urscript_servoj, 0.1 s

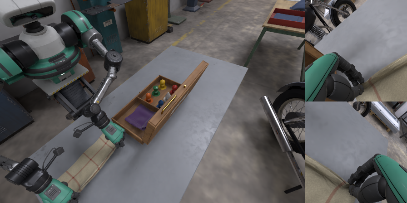R joints 45 59 -43 87 55 -53 20, 588 -362 21, -1 1 -100, 100 4 -1, 0, tips 15 37 124, 25 50 125, 6 50 124, -10 43 56, -22 42 51. L joints 73 -1 -81 66 29 -76 73, 578 -110 25, -1 0 -100, -100 -5 1, 0, tips 14 -35 124, 24 -49 125, 7 -50 124, -10 -43 56, -22 -42 51. Torso joints 243. Base. Camera 919 -226 681, -42 51 -75, 81 59 -5
servoj([0.7854, 1.0227, -0.7525, 1.5187, 0.9542, -0.9255, 0.3469]) # right
rq_move(255) # right
set_thumb([0.015, 0.037, 0.124]) # right
set_index([0.025, 0.050, 0.125]) # right
set_middle([0.006, 0.050, 0.124]) # right
set_ring([-0.010, 0.043, 0.056]) # right
set_little([-0.022, 0.042, 0.051]) # right
servoj([1.2665, -0.0205, -1.4087, 1.1451, 0.5022, -1.3200, 1.2702]) # left
rq_move(255) # left
set_thumb([0.014, -0.035, 0.124]) # left
set_index([0.024, -0.049, 0.125]) # left
set_middle([0.007, -0.050, 0.124]) # left
set_ring([-0.010, -0.043, 0.056]) # left
set_little([-0.022, -0.042, 0.051]) # left
set_torso([0.243])
set_base([0.000, 0.000, 0.0000])

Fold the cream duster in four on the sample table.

servoj([0.8023, 0.9778, -0.7664, 1.4565, 0.9356, -0.9128, 0.3220]) # right
set_thumb([0.017, 0.052, 0.118]) # right
set_index([0.021, 0.041, 0.122]) # right
set_middle([0.005, 0.044, 0.121]) # right
set_ring([-0.011, 0.042, 0.056]) # right
set_little([-0.021, 0.041, 0.052]) # right
servoj([1.2759, -0.0431, -1.4411, 1.0725, 0.5192, -1.2623, 1.2697]) # left
set_thumb([0.016, -0.054, 0.118]) # left
set_index([0.022, -0.042, 0.122]) # left
set_middle([0.005, -0.044, 0.121]) # left
set_little([-0.021, -0.042, 0.051]) # left
set_base([0.000, 0.000, 0.0001])
